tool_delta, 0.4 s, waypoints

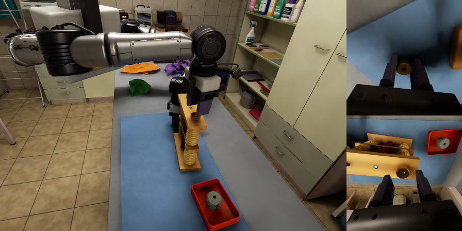R 86 287 456, 1 100 1, 42 0 -91, 45. L 46 525 698, 0 100 0, -33 0 -94, 29. Camera 553, 3 58 81, 100 -5 0

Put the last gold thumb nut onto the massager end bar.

R415585508500552502507 L506511384500500460471
